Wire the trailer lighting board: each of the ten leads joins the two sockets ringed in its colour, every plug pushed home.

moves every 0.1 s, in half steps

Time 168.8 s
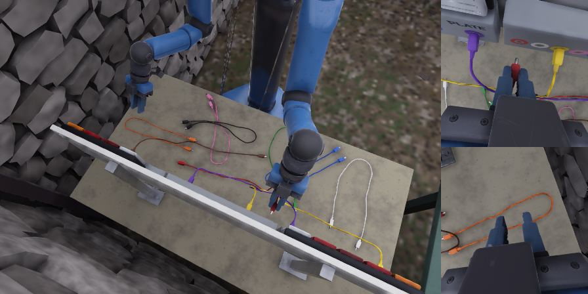C568 R403724382469585457419500559026e466704466 L524695282477587456411500545011e549694368

hold
hold
hold
hold
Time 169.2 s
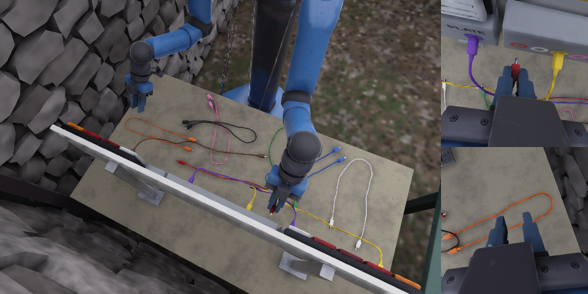C568 R403724382469585457419500559026e466704466 L524695281478587455410500544011e549694368

hold
hold
L500500500
hold
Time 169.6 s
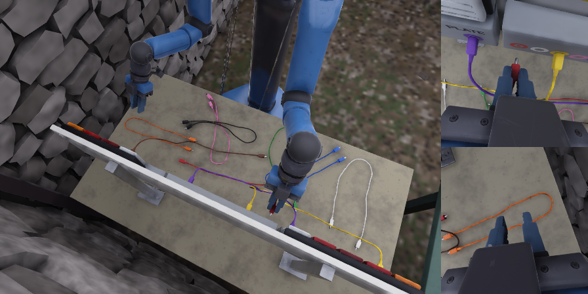C568 R403724382469585457419500559026e466704466 L523695280478587455410500544011e549694368

hold
L497500495
L494500487
L493500483
L491500484
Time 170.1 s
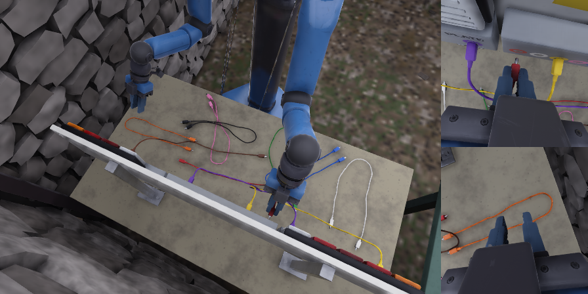C568 R403724382469585457419500559026e466704466 L522695278478587455410500544011e549693366

L492500486
L494498487
L494498487
L492498481496500501500
